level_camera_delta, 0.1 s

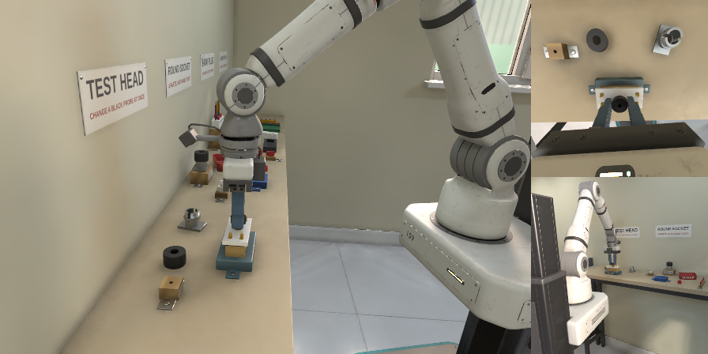R -34 299 588, 1 100 1, -3 -1 100, 28. Base. Camera 378, 2 35 94, 100 -5 0

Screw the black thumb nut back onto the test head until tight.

R500500500500500500487 B500500500
